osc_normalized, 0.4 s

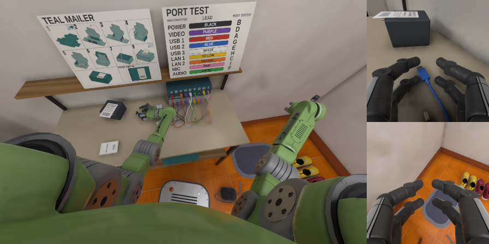R 611 -584 162, 57 -48 -67, -64 -77 0, 13, tips 18 -14 147, 18 14 146, -18 15 147, -18 -15 147. L 577 382 27, 21 92 -34, 97 -23 0, 25, tips 18 20 146, 18 -20 147, -18 -20 147, -18 20 147. Base. Camera 101 8 737, 52 7 -85, 13 -99 0

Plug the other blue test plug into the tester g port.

[-0.001, -0.002, 0.000, 0.000, 0.000, 0.000, 0.80, 0.000, 0.000, 0.000, 0.000, 0.000, 0.000, 0.000, 0.000, 0.000, 0.000, 0.000, 0.000, 0.004, -0.001, -0.009, 0.000, 0.000, 0.000, 0.70, 0.000, -0.022, 0.000, 0.000, 0.026, 0.000, 0.000, 0.027, 0.001, 0.000, -0.029, -0.001, 0.000, 0.000, 0.000]
